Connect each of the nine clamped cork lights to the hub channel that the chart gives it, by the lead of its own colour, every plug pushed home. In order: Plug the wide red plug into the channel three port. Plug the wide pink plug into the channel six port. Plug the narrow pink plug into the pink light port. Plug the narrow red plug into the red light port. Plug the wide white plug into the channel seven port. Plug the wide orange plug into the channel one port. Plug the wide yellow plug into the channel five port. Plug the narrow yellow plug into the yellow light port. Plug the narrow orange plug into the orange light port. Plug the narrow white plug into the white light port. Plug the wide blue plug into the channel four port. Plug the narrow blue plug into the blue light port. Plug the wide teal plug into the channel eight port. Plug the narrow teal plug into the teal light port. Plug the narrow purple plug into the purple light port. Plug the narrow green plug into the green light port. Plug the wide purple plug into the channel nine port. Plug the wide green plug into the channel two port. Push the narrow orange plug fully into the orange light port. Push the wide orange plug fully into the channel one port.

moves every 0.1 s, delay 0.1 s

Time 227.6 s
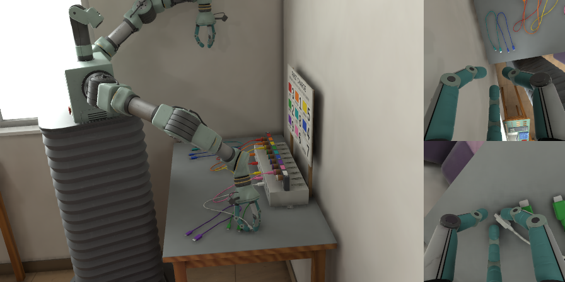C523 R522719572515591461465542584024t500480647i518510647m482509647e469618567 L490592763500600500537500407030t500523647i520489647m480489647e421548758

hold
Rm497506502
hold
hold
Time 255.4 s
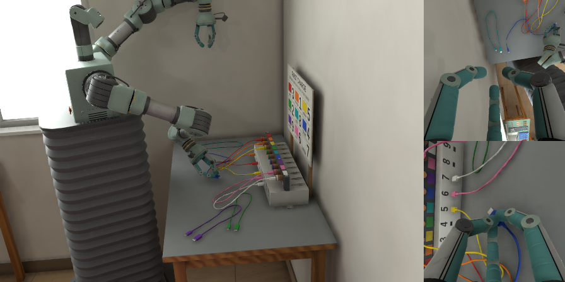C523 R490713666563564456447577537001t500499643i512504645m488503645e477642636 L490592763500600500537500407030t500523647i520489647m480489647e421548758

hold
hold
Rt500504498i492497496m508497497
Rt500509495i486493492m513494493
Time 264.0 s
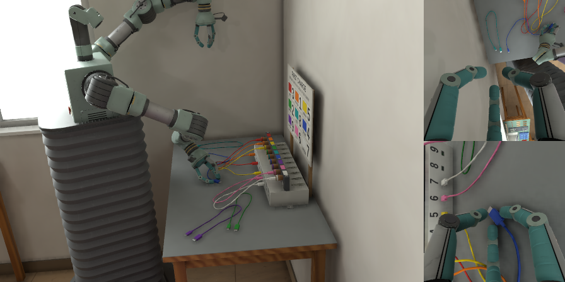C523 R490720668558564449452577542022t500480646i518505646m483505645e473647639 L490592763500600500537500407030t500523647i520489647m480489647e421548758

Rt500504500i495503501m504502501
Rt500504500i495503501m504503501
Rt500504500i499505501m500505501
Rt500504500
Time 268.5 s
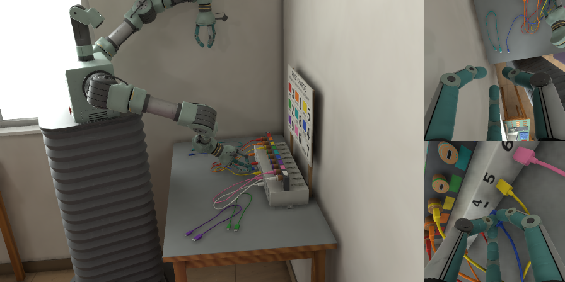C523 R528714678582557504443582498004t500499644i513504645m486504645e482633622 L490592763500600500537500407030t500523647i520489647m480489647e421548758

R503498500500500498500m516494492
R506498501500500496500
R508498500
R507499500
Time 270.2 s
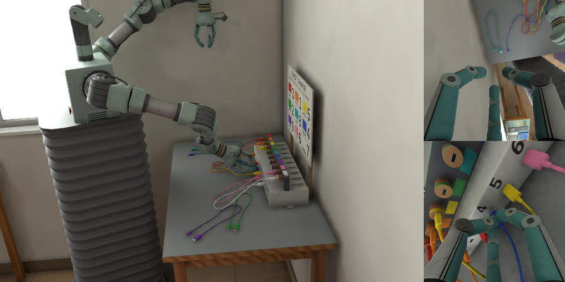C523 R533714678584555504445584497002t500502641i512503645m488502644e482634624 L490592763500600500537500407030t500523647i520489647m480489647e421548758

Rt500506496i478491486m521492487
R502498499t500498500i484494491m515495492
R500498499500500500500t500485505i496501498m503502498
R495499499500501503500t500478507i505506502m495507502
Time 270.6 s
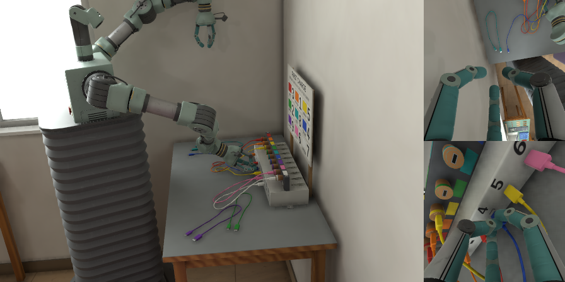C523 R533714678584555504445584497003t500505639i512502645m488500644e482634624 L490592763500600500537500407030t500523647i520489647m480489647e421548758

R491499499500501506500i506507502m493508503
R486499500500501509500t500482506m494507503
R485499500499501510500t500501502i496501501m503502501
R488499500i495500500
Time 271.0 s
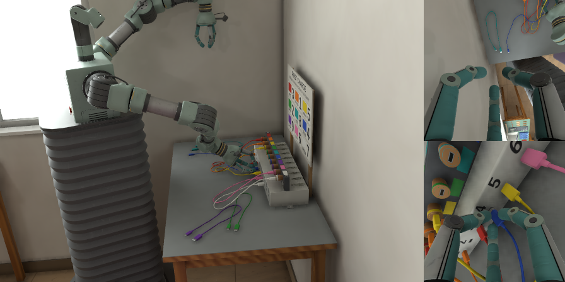C523 R531714678580560503440580498021t500483646i517508646m482507647e483632623 L490592763500600500537500407030t500523647i520489647m480489647e421548758

Rt500505500i495499500m506499500
Rt500503500i496498500m505498500
Rt500503499i497498499m503499499
Rt500507497i492495496m507496496
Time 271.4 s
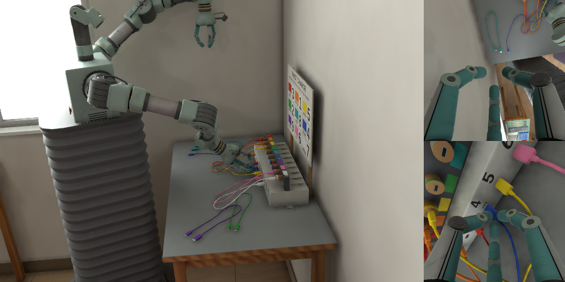C523 R529714678577564502436577498009t500489647i511506647m489506647e483631623 L490592763500600500537500407030t500523647i520489647m480489647e421548758

Rt500499500i499499500m501499500
R504498499t500498501m500500501
R509497499
R513497498i501501501
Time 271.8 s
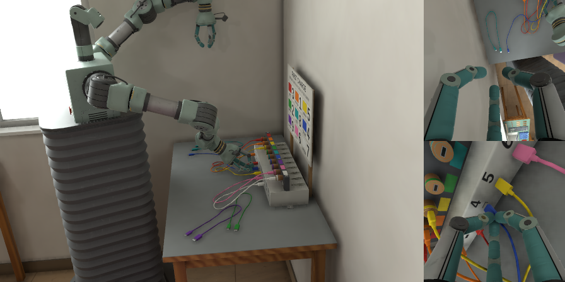C523 R529714678577564502436577498005t500490646i509506646m491506646e483631623 L490592763500600500537500407030t500523647i520489647m480489647e421548758

R516496498e501495505
R515496498i501497500m500497500
R509498499
R498500499i498498499m503498499
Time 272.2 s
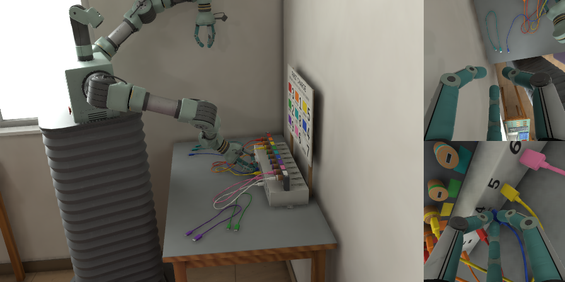C523 R533714678577564502436577498009t500489647i511506647m488506647e483629623 L490592763500600500537500407030t500523647i520489647m480489647e421548758

R491500500m504499499
R488500500
R489500501t500496500i500502499m501502499
Rt500488500i508507499m492507499
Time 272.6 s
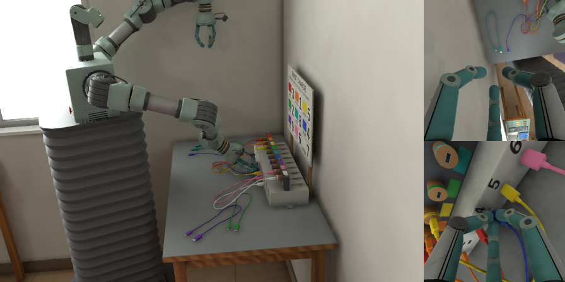C523 R532714678577564502436577498008t500489647i512504647m489504647e483630623 L490592763500600500537500407030t500523647i520489647m480489647e420548758

Ri509509499m490509498
Ri509507499m491507499
R498498500i504503500m495503500
Rm499500501
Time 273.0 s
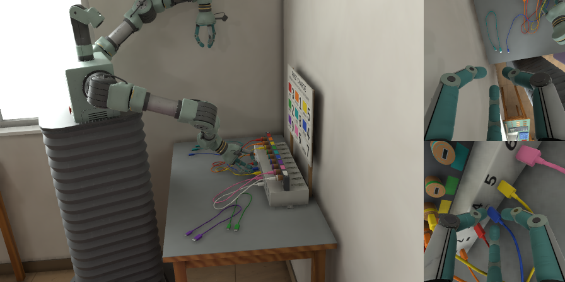C523 R531714678577564502436577498030t500478647i520512646m481512646e483630623 L490592763500600500537500407030t500523647i520489647m480489647e421548758

Ri499499501
hold
hold
hold
R495502498500499494500
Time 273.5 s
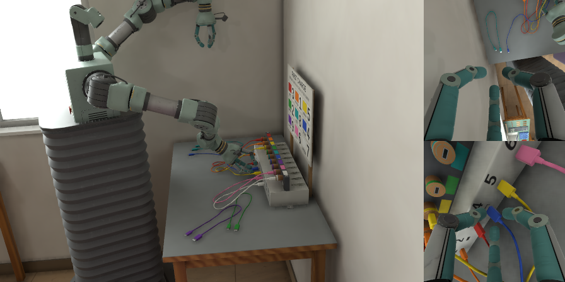C523 R530714678577564502436577498029t500477647i519512647m481512646e483630623 L490592763500600500537500407030t500523647i520489647m480489647e420548758

R490505497501499488500t500505500i496498500m503498500
R489506498501499488500t500512500i490494500m510494500
R492503499501499492500t500505498i494496497m506496498
Rt500503500i497498500m502499500
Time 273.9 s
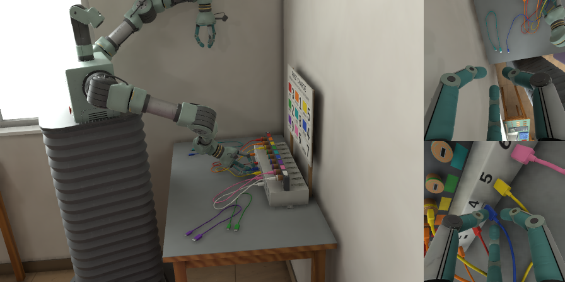C523 R528716677583556503444583497014t500486647i513508647m487508647e481636623 L490592763500600500537500407030t500523647i520489647m480489647e420548758

Rt500502500i498499500m503498500
Rt500509497i491495496m509495496
Rt500503500i498499500m502499500
Rt500503499i496498498m503498498
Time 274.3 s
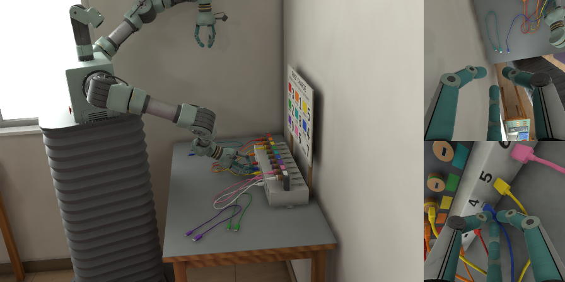C523 R528716678584555504445584497004t500491645i509505645m491505645e481636623 L490592763500600500537500407030t500523647i520489647m480489647e420548758

Rt500507497i490495495m510495495
Rt500514492i482490488m518490488
Rm517491489
Rt500505497i490495494m510495494
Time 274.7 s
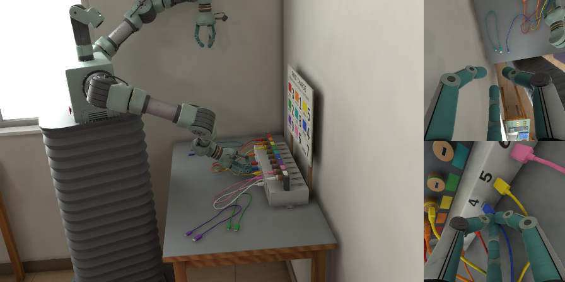C523 R528716678584555504445584497000t500495643i507503644m493503644e481636623 L490592763500600500537500407030t500523647i520489647m480489647e421548758

R500498500500500501500t500499500i496499498m504499498
R504495500499501506500t500498501i497500499m503500499
R508492500499501512500
R511491500500501511500
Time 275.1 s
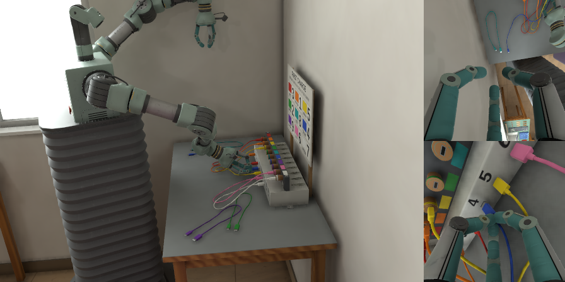C523 R528715678581559503441581497000t500495642i508503644m492503644e482634623 L490592763500600500537500407030t500523647i520489647m480489647e421548758

R513492499500501507500t500498502
R515494498
R516496498
R515495498
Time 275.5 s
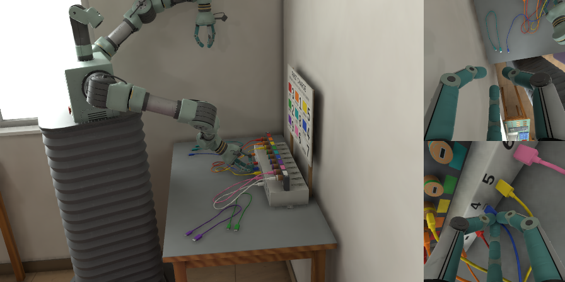C523 R531714678576565503436576498004t500493644i509507646m490507646e483630623 L490592763500600500537500407030t500523647i520489647m480489647e421548758

hold
R510496498
hold
hold
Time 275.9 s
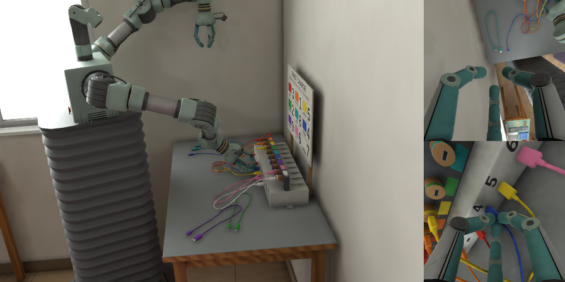C523 R531714678576565503435576498006t500493644i509509646m490509646e483630623 L489592763500600500537500407030t500523647i520489647m480489647e421548758

R504497498
R500498499
R497498499e500500504
R497499500
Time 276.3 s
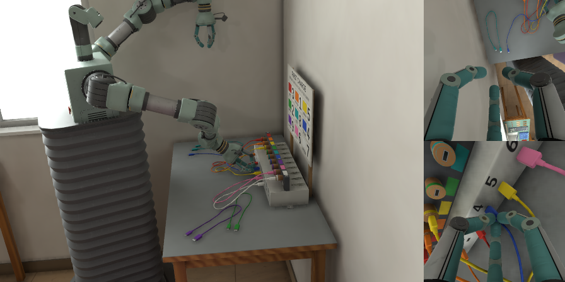C523 R531714678576565503435576498004t500493644i509507646m490507645e483630623 L490592763500600500537500407030t500523647i520489647m480489647e421548758

R497499500t500496501i498497499m502498499
Rt500489502i505502500m495503500
Rt500485502i510506501m490506501
Ri511506501m489506501
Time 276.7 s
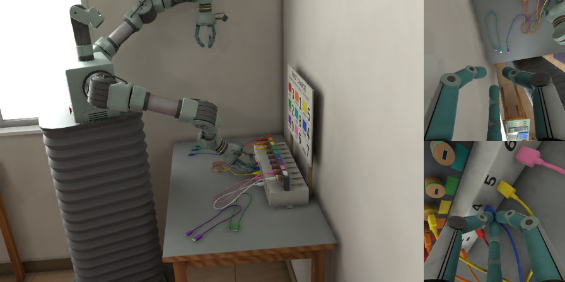C523 R531714678577564502436577498014t500484646i512507645m487507645e483630623 L490592763500600500537500407030t500523647i520489647m480489647e421548758

hold
Ri503502501m497502501
Rt500499500
hold
hold
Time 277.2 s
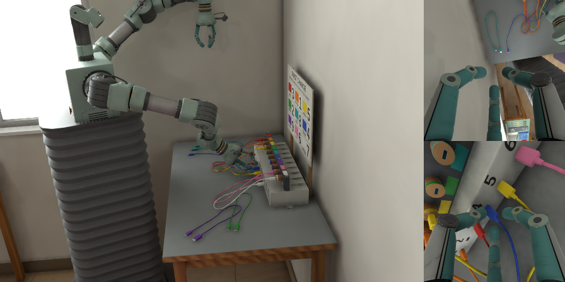C523 R530714678577564502436577498030t500477646i520511647m480512647e483630623 L490592763500600500537500407030t500523647i520489647m480489647e420548758

R492487500t500502500i497498499m502498499
R483474500t500507498i491495496m509495496
R469456500t500502500i496498499m503498499
R458443500t500507497i491495496m509495496
R452437504500503500500t500500501i501500501m499501501e507472498
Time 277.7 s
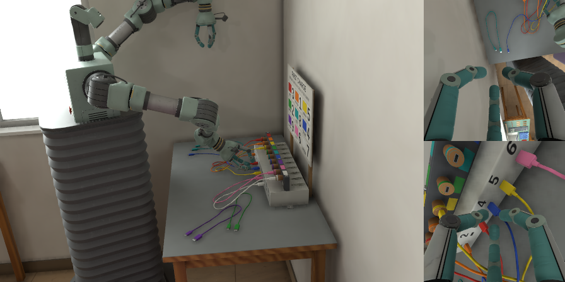C523 R525706678577564503436577498019t500482646i514508645m485508645e485625620 L490592763500600500537500407030t500523647i520489647m480489647e420548758

R452440510500507501500t500498501i504502502m497502502e506473514
R458453519500517505500m495503503
R464468527500527508500
R468480533501537511500
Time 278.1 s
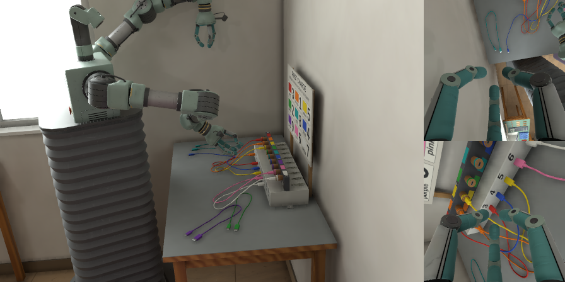C523 R511689681575566496434575505022t500480646i517509646m484510646e486617627 L490592763500600500537500407030t500523647i520489647m480489647e421548758

R468488537503543513500
R468492539506548514500
R467496540508551514500
R468498540510552513500
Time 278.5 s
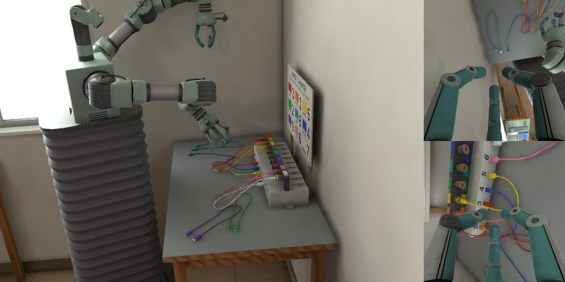C523 R502686691557576468435565538024t500480646i517510647m483510646e482612650 L490592763500600500537500407030t500523647i520489647m480489647e421548758

R468501539512552511500
R470503538514552509500
R471505537515552508500
R472507536516552506500
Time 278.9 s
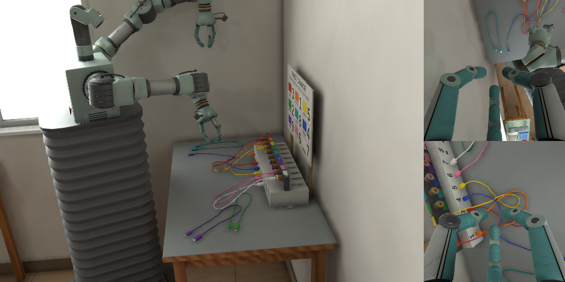C523 R491687704525586455462551577024t500480647i517510647m483510646e475611666 L490592763500600500537500407030t500523647i520489647m480489647e421548758

R472509535516552504500
R473511534517552501500
R473512533517552499500
R473514532517552496500
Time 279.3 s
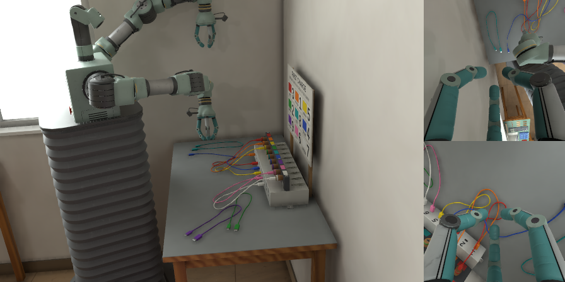C523 R482691716498593465510536593024t500480647i517510647m483510646e472613670 L490592763500600500537500407030t500523647i520489647m480489647e421548758

R473515531516552494500
R473517530515552492500
R473520530513551491500
R473523528512551489500
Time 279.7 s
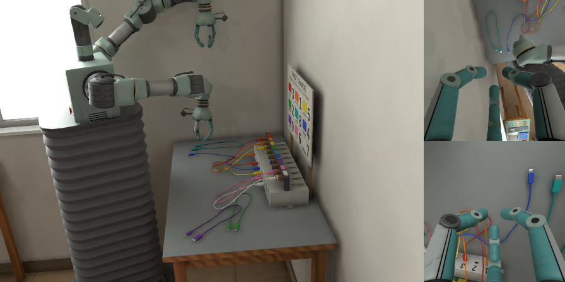C523 R474696727490598485561518577024t500480647i517510647m483510646e472615669 L490592763500600500537500407030t500523647i520489647m480489647e420548758

R474525526510549488500
R477526522508544488500
R481525517506537490500
R486524511504526493500
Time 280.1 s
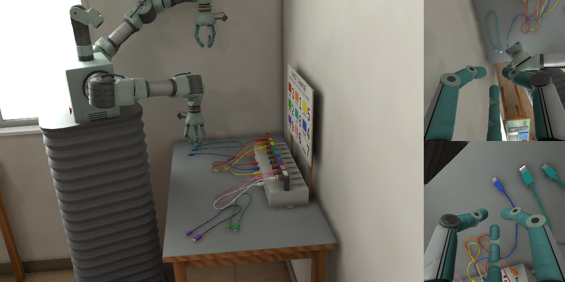C523 R467705735499600498593502537024t500480647i517510647m483510646e469616673 L490592763500600500537500407030t500523647i520489647m480489647e421548758

R490522506503516496500
R494515503
R497508500
R498502499500501499500
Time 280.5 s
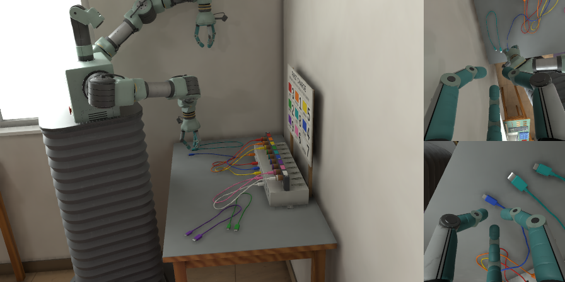C523 R464712738503600500598497520024t500480647i517510647m483510646e467619676 L490592763500600500537500407030t500523647i520489647m480489647e421548758

hold
R499499499
hold
hold
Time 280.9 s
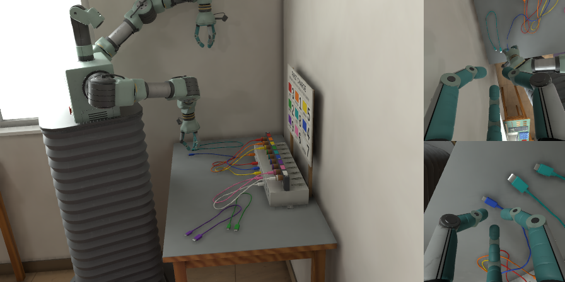C523 R464712738504600500598496519024t500480647i517510647m483510646e466620676 L490592763500600500537500407030t500523647i520489647m480489647e421548758

R495505501501502501500
R491511503501504501500
R490515504
R492515503
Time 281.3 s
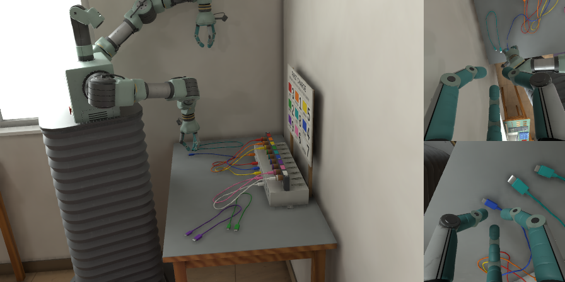C523 R463714739503600501599497517024t500480647i517510647m483510646e465622677 L490592763500600500537500407030t500523647i520489647m480489647e421548758

R495514501e492521501
R497513500e493521498
R498512499
R500510498t500503500i497498500m502498500
